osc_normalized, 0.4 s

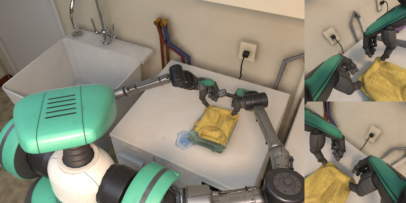R 613 -227 946, 4 24 -97, 97 23 9, 27, tips 15 26 124, 21 68 126, 4 68 125, -13 68 122, -27 70 109. L 615 -130 944, 1 -25 -97, -93 35 -10, 26, tips 15 -26 124, 21 -67 125, 4 -68 125, -13 -68 122, -28 -70 109. Base. Camera -197 -417 1831, 57 40 -71, 50 -86 -9

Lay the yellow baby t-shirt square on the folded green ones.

[-0.012, -0.037, 0.128, -0.016, 0.011, -0.015, 0.33, -0.004, -0.022, 0.000, 0.000, 0.018, -0.006, -0.005, 0.012, 0.000, 0.006, 0.012, 0.000, 0.000, 0.018, 0.000, -0.014, 0.035, 0.128, 0.014, 0.002, 0.014, 0.32, 0.005, 0.017, 0.000, 0.000, -0.019, 0.000, 0.000, -0.019, 0.000, 0.000, -0.018, 0.001, 0.000, -0.019, 0.000, 0.000, 0.000, 0.000]
